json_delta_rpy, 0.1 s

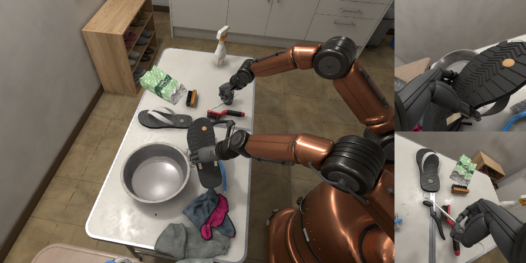R 555 -419 149, -6 21 -98, 69 -70 -19, 0, tips 15 27 90, 16 40 91, 6 38 54, -8 36 48. L 601 -122 162, 12 -43 -90, -92 -38 6, 81, tips 11 9 104, 17 -89 104, 3 -85 105, -11 -83 102. Camera 551 380 947, 10 -61 -79, -98 -17 1

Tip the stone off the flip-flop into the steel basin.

{"left": {"position": {"x": 14.3, "y": 13.7, "z": -0.2}, "rotation": {"roll": 0.1, "pitch": 0.8, "yaw": 1.6}, "grip": 0.85}}
